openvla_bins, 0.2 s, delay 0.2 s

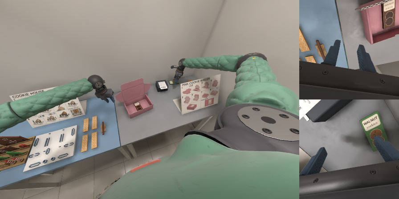R 284 -216 1109, -17 63 76, 16 -74 65, 105. L -306 12 781, 12 57 81, 99 -4 -12, 38. Base. Head -29 50. Camera 828, 0 -63 -77

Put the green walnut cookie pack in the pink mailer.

148 115 140 129 113 114 250 128 128 128 128 128 128 89 128 128 128 128 128
